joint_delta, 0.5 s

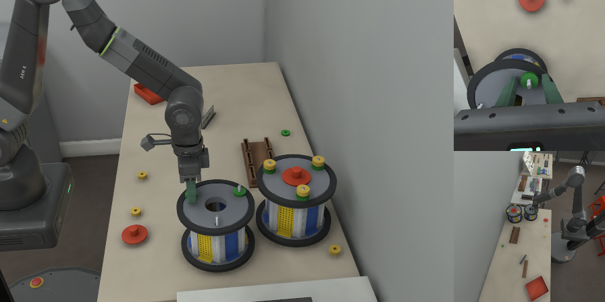R joints 7 36 93 0 51 -9, 512 -119 151, 0 0 -100, -5 100 0, 42. Torso joints 445. Base. Camera 545 -994 903, 5 81 -59, 100 -7 -2

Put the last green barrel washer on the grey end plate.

R487470477500551511504 B500500500
